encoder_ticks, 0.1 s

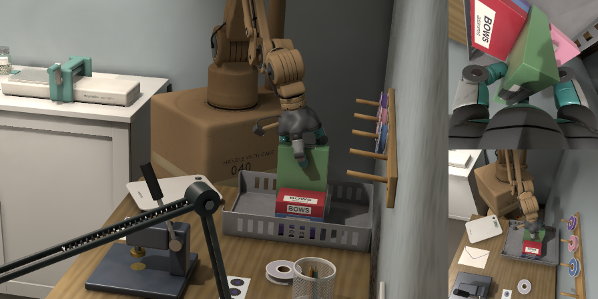R joints 21 29 138 14 84 -157, 538 -137 171, 18 18 -97, -71 70 0, 40, tips 0 -37 119, 23 13 117, -23 14 117. Torso joints 59. Camera 1808 -1233 821, -77 52 -36, 55 83 3
2284,2378,3621,2204,3003,266,40,0,-37,119,23,13,117,-23,14,117,59

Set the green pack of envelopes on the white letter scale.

2294,2320,3550,2206,3005,256,25,0,-16,109,15,1,109,-15,2,108,59
